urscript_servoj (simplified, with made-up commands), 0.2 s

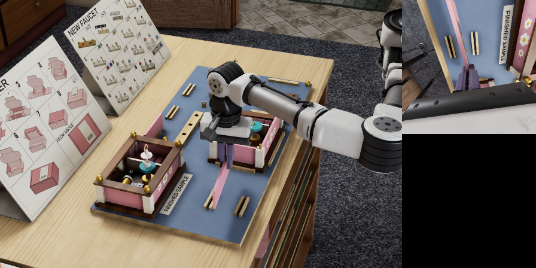R joints -105 92 86 117 -94 -92 -118, 540 318 108, 0 0 -100, 96 28 0, 4. Torso joints 658. Base. Camera -72 1401 1060, 44 -69 -57, -86 -52 -2
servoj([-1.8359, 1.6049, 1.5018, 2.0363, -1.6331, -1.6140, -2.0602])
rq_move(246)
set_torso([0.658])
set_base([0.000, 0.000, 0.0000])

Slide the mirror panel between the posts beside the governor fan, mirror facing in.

servoj([-1.8036, 1.6337, 1.4308, 2.0319, -1.6916, -1.6648, -1.8516])
rq_move(255)
set_torso([0.663])
set_base([0.000, 0.000, -0.0001])
